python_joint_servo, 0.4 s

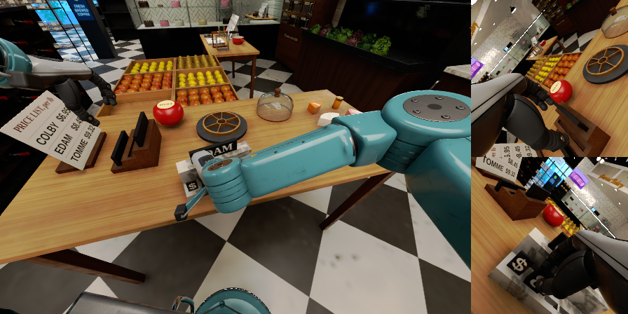R joints 105 1 -104 114 35 -73 94, 427 138 74, 22 13 -97, 80 54 25, 17, tips 15 31 124, 21 62 125, 4 62 125. L joints 145 87 -105 130 75 -79 47, 458 370 254, 19 5 -98, -98 -6 -20, 54, tips 15 -12 124, 21 -81 126, 4 -82 125. Torso joints 244. Base. Camera 173 11 448, 68 10 -73, 14 -99 0
right.servo_j([1.825, 0.011, -1.813, 1.983, 0.603, -1.276, 1.643])
right.gripper.move(0.017)
right.move_thumb(0.015, 0.031, 0.124)
right.move_index(0.021, 0.062, 0.125)
right.move_middle(0.004, 0.062, 0.125)
left.servo_j([2.536, 1.515, -1.840, 2.272, 1.302, -1.375, 0.813])
left.gripper.move(0.054)
left.move_thumb(0.015, -0.012, 0.124)
left.move_index(0.021, -0.081, 0.126)
left.move_middle(0.004, -0.082, 0.125)
torso.move(0.244)
base.move(0.000, 0.000, 0.000)

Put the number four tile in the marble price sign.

right.servo_j([1.926, 0.156, -1.746, 2.061, 0.715, -1.243, 1.563])
right.gripper.move(0.022)
right.move_thumb(0.015, 0.028, 0.124)
right.move_index(0.021, 0.065, 0.125)
right.move_middle(0.004, 0.065, 0.125)
left.servo_j([2.541, 1.510, -1.836, 2.270, 1.307, -1.381, 0.814])
left.move_index(0.021, -0.082, 0.126)
torso.move(0.242)
